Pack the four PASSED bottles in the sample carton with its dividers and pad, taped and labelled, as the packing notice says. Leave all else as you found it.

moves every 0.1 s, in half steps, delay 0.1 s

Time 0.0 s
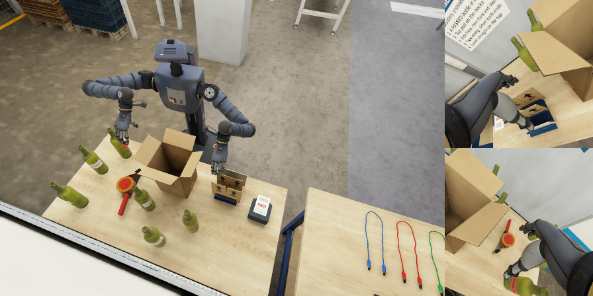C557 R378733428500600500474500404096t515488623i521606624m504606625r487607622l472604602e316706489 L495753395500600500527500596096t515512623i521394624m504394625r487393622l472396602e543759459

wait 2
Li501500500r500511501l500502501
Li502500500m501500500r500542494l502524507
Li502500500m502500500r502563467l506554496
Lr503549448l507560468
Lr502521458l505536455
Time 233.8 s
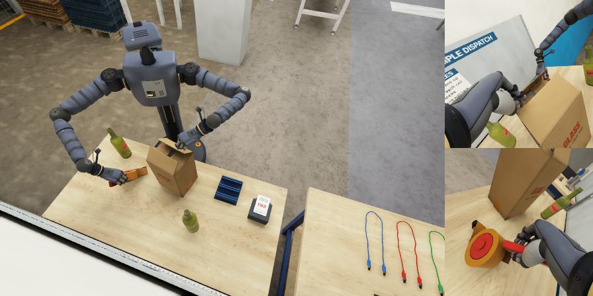C557 R354786387501600507600500493020t514528624i521562625m504563625r487563622l472560609e287712443 L449724404456589493575541552000t513458623i524453625m505449625r490459561l478460555e532709482

Rt506542479i499479491m500489495r500494498
Ri499478491m501488495
R500496500t505542478i499476490m501487495r501494498l500499500
R500478500
R500456500e492474503
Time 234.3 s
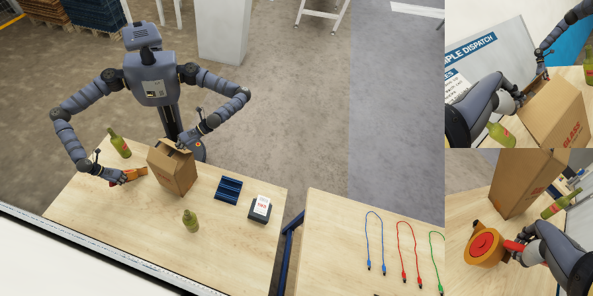C557 R354786387501600508600500493017t515531624i520562625m504563625r487562622l472559609e287712443 L449724404456589493575541552000t513458623i524453625m505449625r490459561l478460555e532709482

R500440500t504540479
R501434502i504474489
R501432502503500500500 Li500498500
R500428500
R500416500t502540479i504473488r500499500
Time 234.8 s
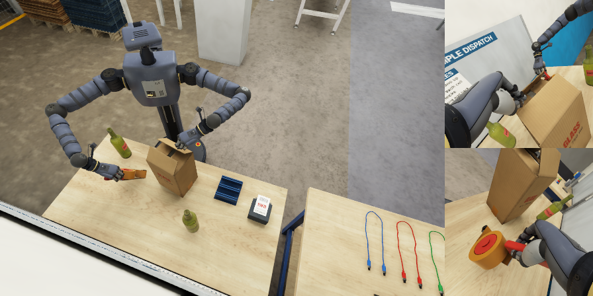C557 R354772387500600507600500493016t517532624i516563625m504562625r488559620l472559609e285706444 L449724404456589493575541552000t513458623i524453625m505449625r490459561l478460555e532709482

R500402500e492462506
R501392502e497456505
R501390502t501540479i499475489r500497499e498460504
R501390502e501466502
R500388500e504466499
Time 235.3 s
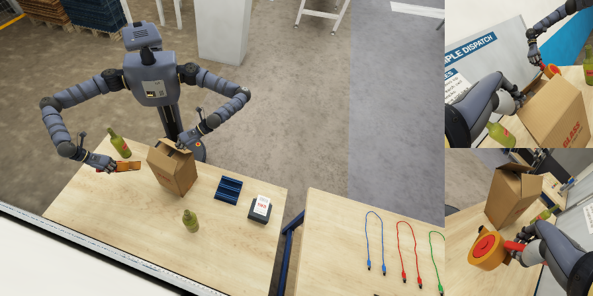C557 R354746387500600507600500493016t516531624i522563626m504562625r488560621l472559609e284697446 L449724404456589493575541552000t513458623i523453625m505449625r490459561l478460555e532710482

R500390500e511460494
R500388500
R501388502
R501390502
R501390502e523456490
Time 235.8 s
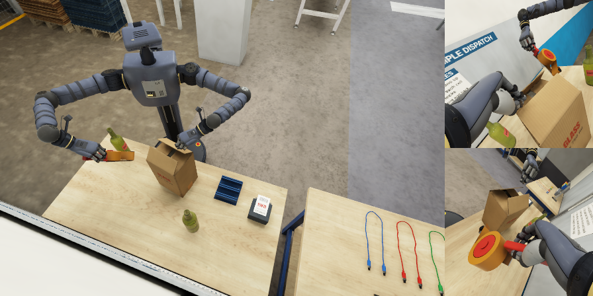C557 R354716387500600508600500493016t516531624i521563626m504562625r487560621l472559609e286687445 L449724404456589493575541552000t513458623i523453625m505449625r490459561l478460555e532709482

R500390500e527454489
R500394500e530454489 Li501497500
R501404502e531454491
R501424502
R501446502
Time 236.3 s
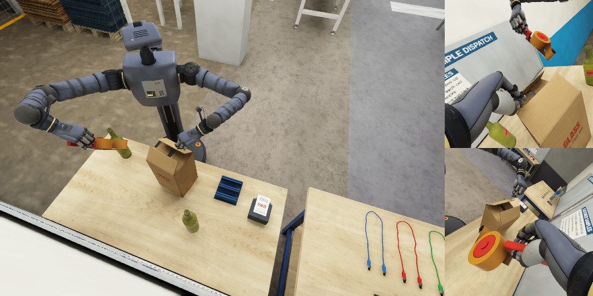C557 R354688387501600508600500493016t516531624i521563626m504562625r487560621l472559609e293675442 L449724404456589493575541552000t513458623i523453625m505449625r490459561l478460555e532709482

R500472500
hold
Rt500540479m501487494
hold
hold
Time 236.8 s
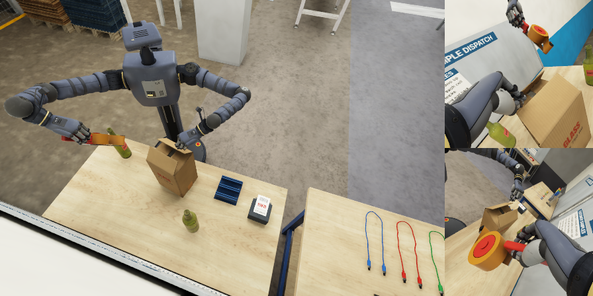C557 R354681387500600508600500493016t516531624i521563626m504562625r487560621l472559609e296671441 L449724404456589493575541552000t513458623i523453625m505449625r490459561l478460555e532709482

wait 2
R500498503
Lt500498499
hold
R501496502 Li502497501
hold
Ri499475489r502484492l505487495
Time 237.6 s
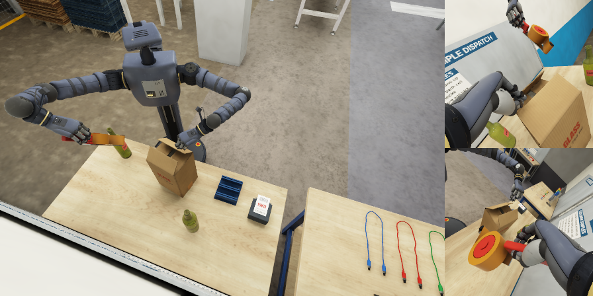C557 R354681387500600508600500493016t516531624i521563626m505562625r487560621l472559609e296672441 L449724404456589493575541552000t513458622i524452625m505449625r490459561l478460555e532709482

hold
Rr501486493l505487494 Li500498500
Rt498540479m500489495r500490496l506488492
Rr500492497l506489492
Rt497540479r501493497l506489491
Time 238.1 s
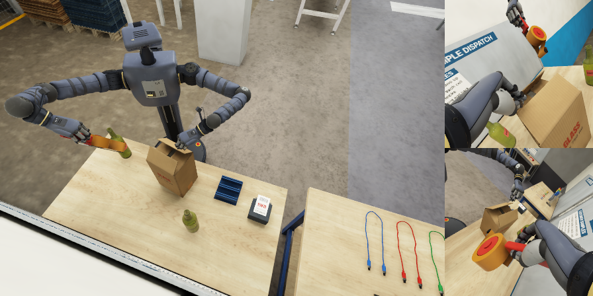C557 R354681387500600508600500493016t518531624i518563625m505560624r487555618l477541601e296672441 L449724404456589493575541552000t513458622i524453625m505449625r490459561l478460555e532709482

Rr501494498l506490490
hold
hold
Lm501502499
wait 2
R501494502 L501496502
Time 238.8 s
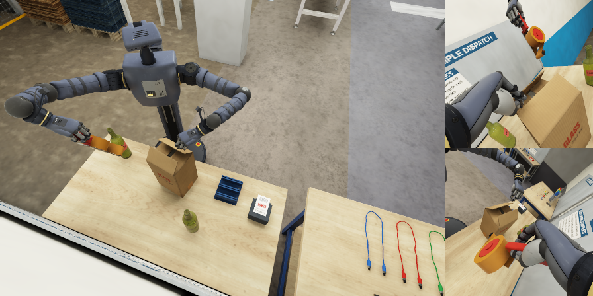C557 R354681387500600508600500493016t518531624i518563625m505560624r487554618l479532594e296672441 L449724404456589493575541552000t513459622i524453625m507449625r490459561l478460555e532709482

R501482502e498482501 L501484502e500482500
R500464503e498466501 L501468502e500464500
R500452503e501454502 L500454503e500454500
R500444503e504452499 L500446503e500454497
R501442502e504450499 L500446500m499501499e499452498
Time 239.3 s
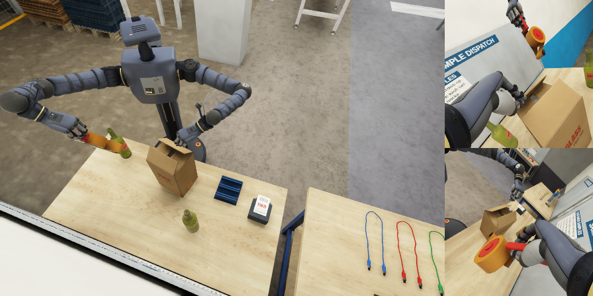C557 R354674387500600508600500493016t518531624i518563625m505560624r487554618l479532594e296665441 L449716404456589493575541552000t513459622i524453625m507449625r490459561l478460555e532703483

R501448502e503452500 L500450500e499452498
R500456500e500456500 L500458500m500501500e500456500
R500454500e500456500 L501456502t500498499m500501500e500456500
R501456502e498456501 L501458502e501458502
R501466502e494462502 L500470503e501462502
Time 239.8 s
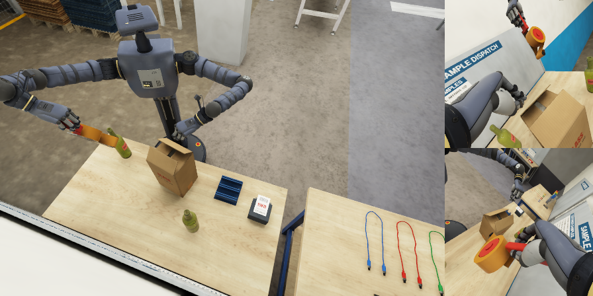C557 R354661387500600508600500493016t518531624i518563625m505560624r487554618l479532594e296653441 L449703404456589493575541552000t513459622i524453625m506449625r490459561l478460555e532690482

L500488503e500478500
hold
hold
Li500498500
hold
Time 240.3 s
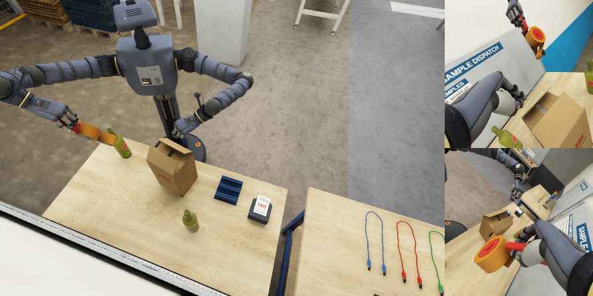C557 R354658387500600508600500493016t518531624i518563625m505560624r487554618l479532594e296648441 L449700404456589493575541552000t513459622i524453625m506449625r490459561l478460555e532685483

hold
B500500504
R500496503 B500500511
B500500521
R504496502 B500500531
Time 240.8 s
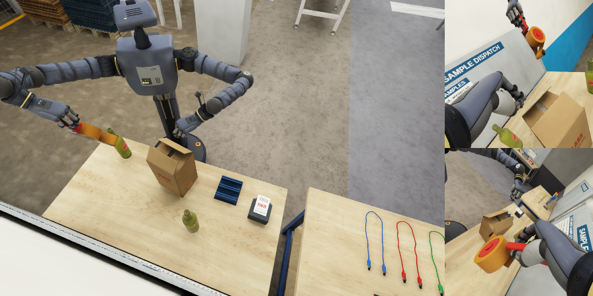C557 R357658387500600508600500495016t518531624i518563625m505560624r487554618l479532594e297648440 L451700405456589492574541553000t513459622i523453624m506449625r490459561l478460555e532685484

R507496502 B500500539
R507496502 L505498503 B500500546
Lm500502499 B500500553
R501496502 B500500560
R501496502 L501500502 B500500566
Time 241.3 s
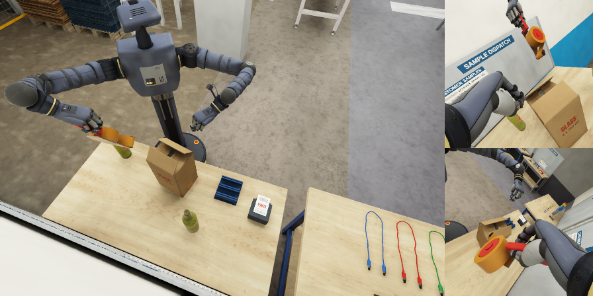C557 R381658381499600508599500512016t518531624i518563625m505560624r487554618l479532594e311648425 L471700416458589484564541565000t513459622i523453624m506450625r490459561l478460555e537685505

B500500571
B500500575
R502496503 Li501497501 B500500578
L501498504 B500500581
B500500582
